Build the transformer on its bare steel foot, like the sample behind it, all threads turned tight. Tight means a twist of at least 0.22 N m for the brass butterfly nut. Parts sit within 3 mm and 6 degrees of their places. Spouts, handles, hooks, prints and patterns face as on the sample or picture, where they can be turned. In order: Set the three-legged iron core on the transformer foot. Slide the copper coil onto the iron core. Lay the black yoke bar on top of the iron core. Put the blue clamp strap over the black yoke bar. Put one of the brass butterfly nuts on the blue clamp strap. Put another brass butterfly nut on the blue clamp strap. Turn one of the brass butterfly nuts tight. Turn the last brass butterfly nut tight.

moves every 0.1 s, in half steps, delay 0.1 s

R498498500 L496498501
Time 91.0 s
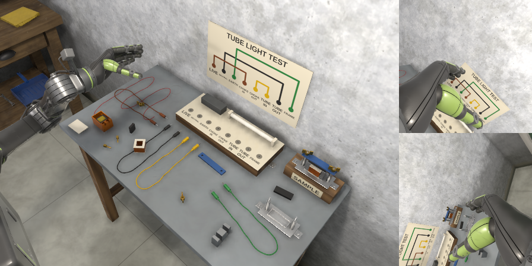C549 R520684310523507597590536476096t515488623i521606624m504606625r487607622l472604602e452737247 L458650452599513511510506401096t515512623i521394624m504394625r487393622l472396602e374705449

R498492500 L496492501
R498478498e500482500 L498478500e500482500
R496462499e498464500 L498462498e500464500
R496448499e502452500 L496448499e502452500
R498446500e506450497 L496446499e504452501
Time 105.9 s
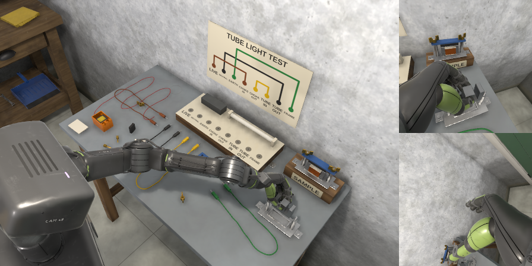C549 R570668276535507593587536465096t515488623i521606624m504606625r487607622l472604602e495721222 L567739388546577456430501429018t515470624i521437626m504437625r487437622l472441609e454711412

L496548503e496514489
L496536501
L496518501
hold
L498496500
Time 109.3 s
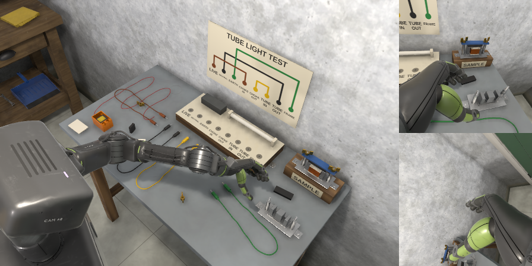C549 R570668276535507593587536465096t515488623i521606624m504606625r487607622l472604602e495721222 L543730402557572460440503420071t515497624i521411625m504410625r487410621l472408608e429713424

L405470555495484495500e403476537
L403476555493484495500e399466534
L403482557493484495500
L403486557495484495500
L403490557497484496500
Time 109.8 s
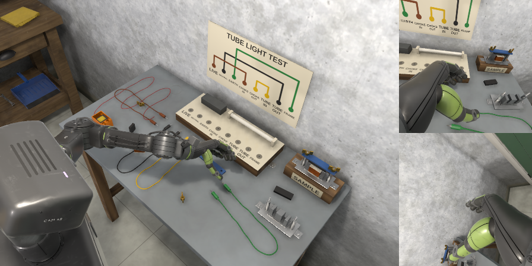C549 R570668276535507593587536465096t515488623i521606624m504606625r487607622l472604602e495721222 L518723418566567466453502412071t515497624i521411625m504410625r487410621l472409608e401704432

L403494555498484498500
L403498555498484500500e403402513
L401502558498484502500e415372512
L405506557501484504500e441344511
L407510555501484506500e475324507
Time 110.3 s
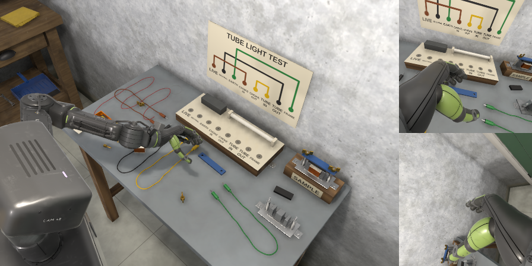C549 R569668276535507593587535465096t515488623i521606624m504606625r487607622l472604602e495721222 L490724435570567477468501405071t515497624i521411625m504410625r487410621l472409608e378674435

L408514552502484508500e500334498
L408518552500484510500e493380485
L407520555500484510500e479430476
L409524556502484508500e466466474
L409532554502484510500e463492475
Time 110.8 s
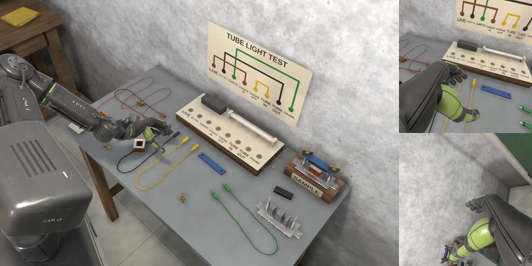C549 R570668276535507593587536465096t515488623i521606624m504606625r487607622l472604602e495721222 L468729448568572486480500402071t515497624i521411625m504410625r487410621l472409608e373646431

L410538552502484510500e459508475
L414542549500484510500e459512477
L414544549500486512500e461516477
L419544546502486512500e470522481
L443544531502490508500e482526491
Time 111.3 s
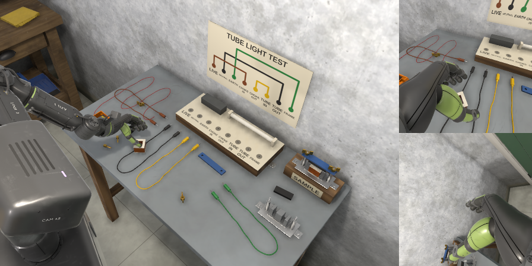C549 R569668276535507593587535465096t515488623i521606624m504606625r487607622l472604602e495721222 L443742463561579497495500400071t515497624i521411625m504410625r487410621l472409608e363650425

L468538516499494504500e489526498
L489524506e496520501
hold
hold
L500496498
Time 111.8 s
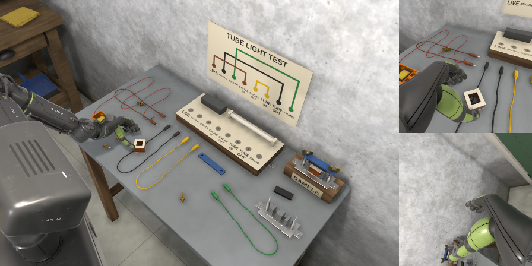C549 R569668276535507593587535465096t515488623i521606624m504606625r487607622l472604602e495721222 L440746464560580497496500400071t515497624i521411625m504410625r487410621l472409608e361654425

L500500498t500493500i500507500m500506500r500506500l500505501
L503508495t500487500i500513500m500512500r500512500l500512501
L506518491t500488500i500513500m500512500r500512500l500512500
L512526490502500502500t500489500i500512500m500512500r500512500l500510499
L517528493t500491500i500505500m500505500r500505500l500503500
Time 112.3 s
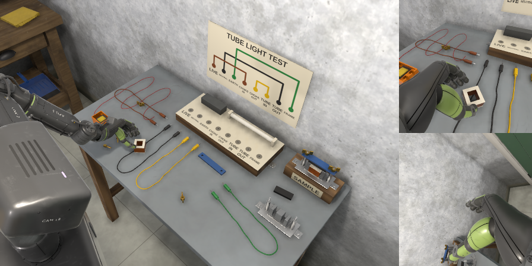C549 R569668276535507593587535465096t515488623i521606624m504606625r487607622l472604602e495721222 L442750463560580498496500400041t515482624i521427625m504425626r487425622l472424609e363656427

L518524497t500498500i500505500m500505500r500505500l500505500
L514516497t500502500i501500500m500501500r500506500l500506500
L508510498t501487498i500508499m500504499r500506500l500506500
Lt502473493i499514497m500506498
Lt502477494i499512497
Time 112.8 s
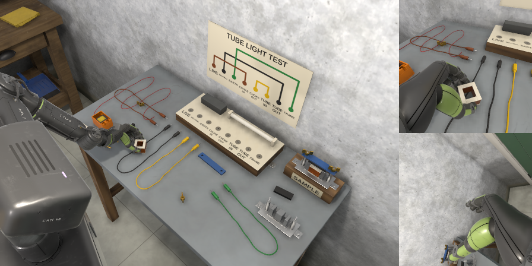C549 R569668276535507593587536465096t515488623i521606624m504606625r487607622l472604602e495721222 L444754463560580498496500400037t516480624i521428625m504427625r487431622l472430609e366660429

Li500513497m500506498
Lt501479495m500507498r501502500
Lt501480495i500513497
Lt501481495i499512497
Lt500482496m500506498
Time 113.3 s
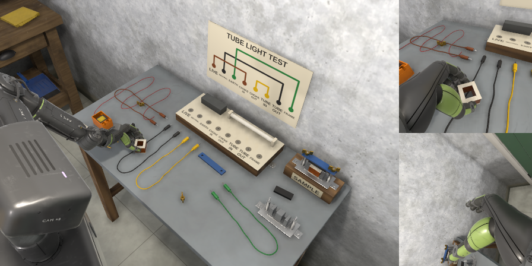C549 R569668276535507593587536465096t515488623i521606624m504606625r487607622l472604602e495721222 L444754463560580498496501400037t516479624i521428625m504427625r488431622l472430609e366660429

Lt500483496i500511497
L500496498i500510498m500505499
L500490498
L500482498
L500466500e479488484
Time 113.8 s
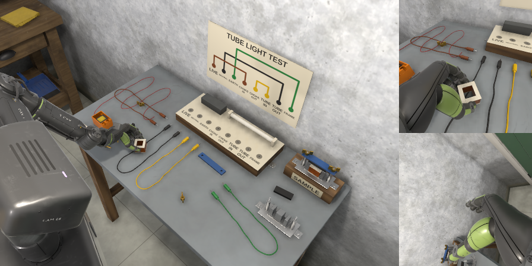C549 R569668276535507593587536465096t515488623i521606624m504606625r487607622l472604602e495721222 L444752463560580498496500400037t515479624i521428625m504427625r488431622l472430609e365659428

L500452500
L500446498
L500452498t501482496i500512498m500506498
L502470498t502479495i500513497m500507498
Lt502476494i500515497m501508498
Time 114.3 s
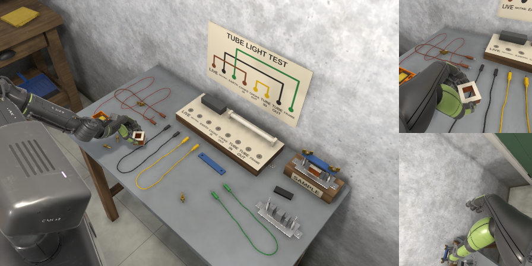C549 R569668276535507593587535465096t515488623i521606624m504606625r487607622l472604602e495721222 L444741462560580498496500400037t515479624i521428625m504427625r488431622l472430609e360654424

Lt502475493i499515496
Lt502476494r500502499
Li499514497r500505498
hold
L502498500t502477494i500513497m500507498r500504499
hold
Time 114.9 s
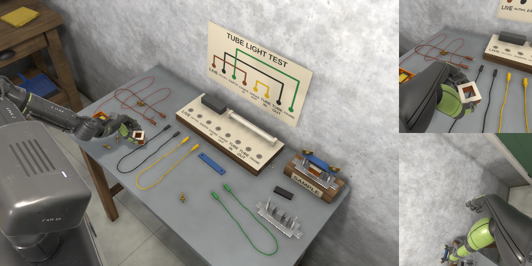C549 R569668276535507593587536465096t515488623i521606624m504606625r487607622l472604602e495721222 L444741462560580498496500400037t516480624i521428625m505428625r487432621l472430609e360654424

Lt501479495i500512497m500506498r501503499
hold
Lt501480495
hold
L515496491
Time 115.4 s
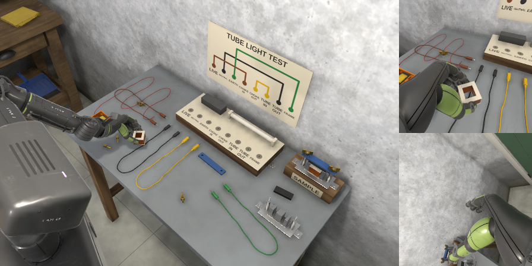C549 R569668276535507593587535465096t515488623i521606624m504606625r487607622l472604602e495721222 L445741463560580498496501400037t516480624i521428625m504428625r488432621l472430609e360654424

L538494476500506500500
L564490461500510500500
L582486452500514500500
L593486444500516502500
L597486441500518502500
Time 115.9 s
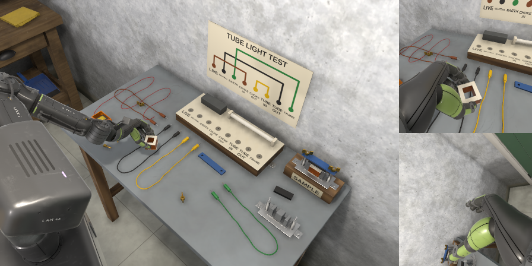C549 R570668276535507593587536465096t515488623i521606624m504606625r487607622l472604602e495721222 L464739451559581492485500401037t516480624i521428625m504428625r488432621l472430609e367660430

L597486443500518500500
L597486443500516500500
L595486443500516500500
L595484441500516500500
L595484443502516502500
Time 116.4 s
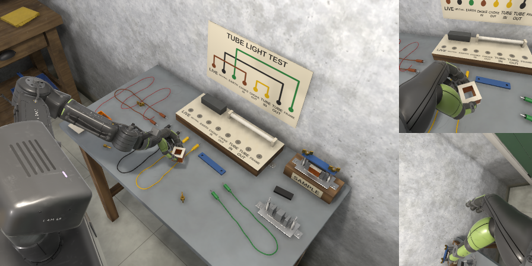C549 R570668276535507593587536465096t515488623i521606624m504606625r487607622l472604602e495721222 L488736436557581484472500404037t516480624i521428625m504428625r488432621l472430609e384672438

L595484443502516502500e590534522
L595486443500516500500e594532515
L595486445500516500500e593530509
L593486444500518500500e596524502
L595484443500518500500
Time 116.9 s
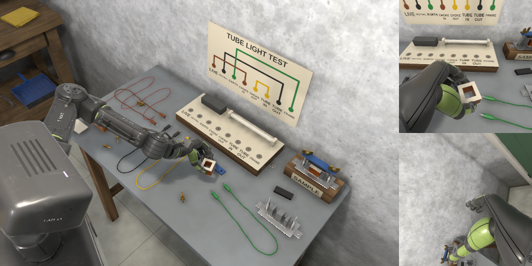C549 R570668276535507593587536465096t515488623i521606624m504606625r487607622l472604602e495721222 L514733421552582476458500409037t516480624i521428625m504428625r488432621l472430609e409681441

L595484441500516500500
L593484444500516500500
L593484444502516500500
L595484443502516500500e599502473
L593484444500516500500e596496467
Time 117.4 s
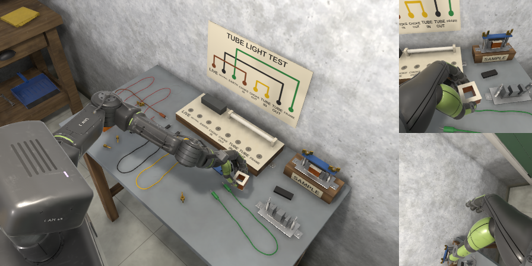C549 R570668276535507593587536465096t515488623i521606624m504606625r487607622l472604602e495721222 L540730405547582468444500417037t516480624i521428625m504428625r488432621l472430609e436684437

L593484444500516500500e593494462
L593486444500516500500e593494454
L593488444500516500500e588494449
L577504455500512500500e572502450
L549538470500508500500e545520459
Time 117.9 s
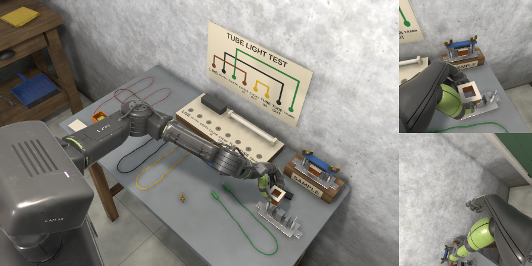C549 R570668276535507593586536465096t515488623i521606624m504606625r487607622l472604602e495721222 L564729390541583462433499426037t516480624i521428625m504428625r488432621l472430609e459683424

L522556488e523530471
L504556497e507530482
L496538503
hold
hold
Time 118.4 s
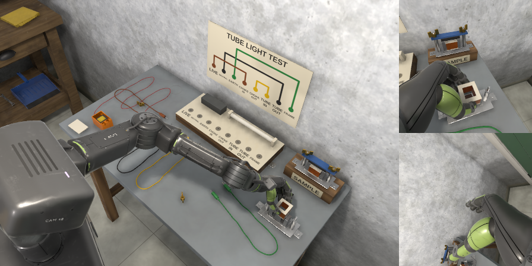C549 R570668276535507593587536465096t515488623i521606624m504606625r487607622l472604602e495721222 L568740388541583461432499427037t516480624i521428625m504428625r488432621l472430609e461689420

hold
L496498501
hold
hold
L494496503
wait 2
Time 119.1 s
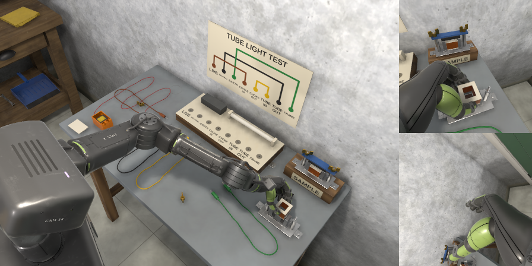C549 R570668276535507593587536465096t515488623i521606624m504606625r487607622l472604602e495721222 L567740388541583461432499427037t516480624i521428625m504428625r488432621l472430609e461689420

L496498501
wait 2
L498498498
L497498496500502500500
hold
L496498501
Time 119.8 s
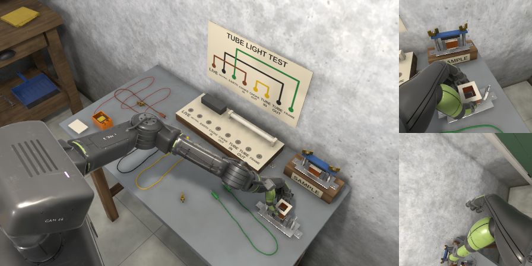C549 R570668276535507593587536465096t515488623i521606624m504606625r487607622l472604602e495721222 L567741388540583461431499427037t516480624i521428625m504428625r488432621l472430609e461689420

L496502501
L496508501
L498516500
L498524500
L498528500
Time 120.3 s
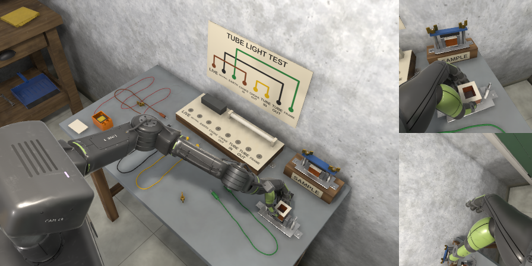C549 R570668276535507593587536465096t515488623i521606624m504606625r487607622l472604602e495721222 L567746388540583461431499428037t516480624i521428625m504428625r488432621l472430609e461691419

L498528500
L498520500
L496510501
hold
Lt500479495i500512497m499505499r500502500
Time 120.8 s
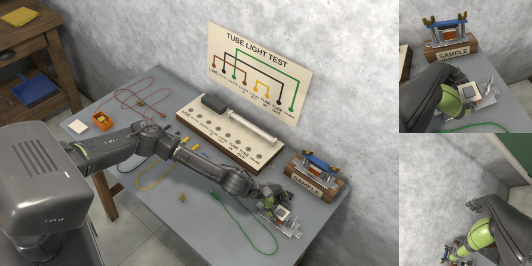C549 R570668276535507593587536465096t515488623i521606624m504606625r487607622l472604602e495721222 L567750388540583461431499428037t516480624i521428625m504428625r488432621l472430609e461694418

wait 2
Lt500488498i500507499m500503499r500501500
L498498500t500499500i500501500m501501500r500500499
Lt500502500i500498500m501498500r500498500l500498500
Lt500504500i500496500m500496500r500496500l500495500
Lt500508500i500491500m500491500r500487500l500486500
L496494501t500512500i500487500m500488500r500484500l500483500
L496472501t500508500i500491500r500487500
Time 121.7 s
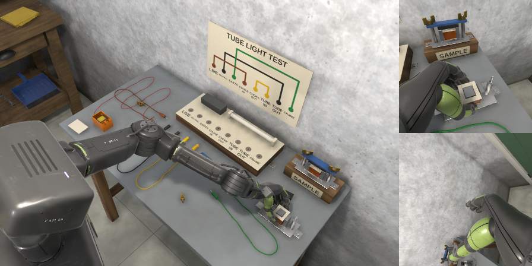C549 R570668276535507593587536465096t515488623i521606624m504606625r487607622l472604602e495721222 L567750388540583461431499427051t516487624i521421626m504421626r487423621l472420610e461694418

L499448506502498500500t499504500e505466513
L506432529505494507500e512450512
L512430555511490514500e521444504
L521448579516484519500e531450490
L523476587518480521500e536462477
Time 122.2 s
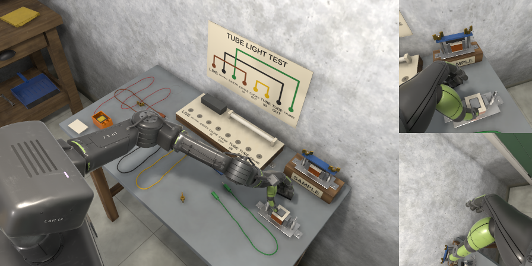C549 R570668276535507593587536465096t515488623i521606624m504606625r487607622l472604602e495721222 L570735399535589470437499422064t515493624i521414625m504414625r487414621l472411609e465683419

L513492559513486514500
L504496522
hold
hold
hold
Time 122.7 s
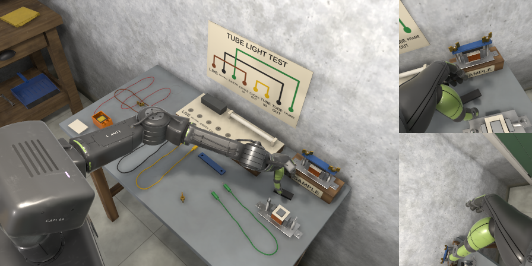C549 R570668276535507593587536465096t515488623i521606624m504606625r487607622l472604602e495721222 L572735406531592477442500419064t515493624i521414625m504414625r487414621l472411609e468680417

L496498501
Li499499500m500501500
Lt500504501i498494501m500512496r500506499l500501500
Lt500511500i496487500m500534479r501527490l503519501
Lt500516499i495484498m501539461r502544466l506544486
Lt500514498i496487497m502527460r502536451l507546463
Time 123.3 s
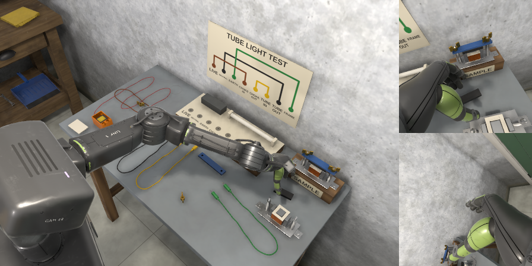C549 R570668276535507593587536465096t515488623i521606624m504606625r487607622l472604602e495721222 L572735407531592477442500419066t515506624i516399625m505452595r489452598l476447603e468680417

Li498493498r502517458l503526452
Lm501502490l501506466
Lm501500494r500500494l500499486
Lr500500498l500499497
Lm500500497l500500499
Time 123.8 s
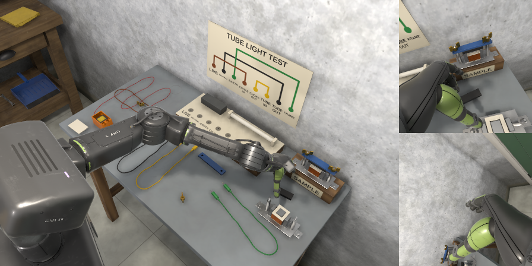C549 R570668276535507593587536465096t515488623i521606624m504606625r487607622l472604602e495721222 L572735407531592477442500419071t515512623i515394623m506457575r490460566l478461560e468680417

Ll500500499
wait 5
L499504506t501488501i500512502
L500512510500498502500t501483501i500518502
L500518512503498504500t500485501i500516501
L501518514503498504500t500487500i500512500
